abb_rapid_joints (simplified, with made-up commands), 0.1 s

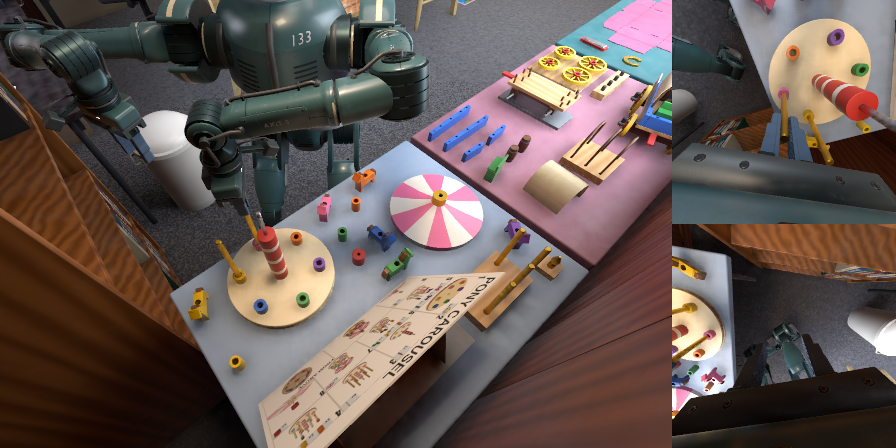R joints 111 72 -88 129 -70 103 84, 321 -277 248, 0 0 -100, -42 -91 0, 49. L joints 108 7 -99 92 108 -83 4, 409 -42 192, 0 0 -100, 97 22 0, 11. Torso joints 323. Base. Camera 813 203 750, -55 -7 -83, -8 100 -3
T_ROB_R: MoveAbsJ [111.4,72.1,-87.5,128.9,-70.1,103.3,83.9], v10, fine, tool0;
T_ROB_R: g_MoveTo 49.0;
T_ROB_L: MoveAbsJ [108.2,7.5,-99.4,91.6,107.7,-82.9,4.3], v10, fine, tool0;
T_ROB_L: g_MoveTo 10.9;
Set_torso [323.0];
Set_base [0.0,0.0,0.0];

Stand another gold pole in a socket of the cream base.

T_ROB_L: MoveAbsJ [107.7,7.3,-99.8,91.5,107.2,-82.5,4.4], v40, fine, tool0;
T_ROB_L: g_MoveTo 0.0;
Set_base [-0.2,0.0,0.0];
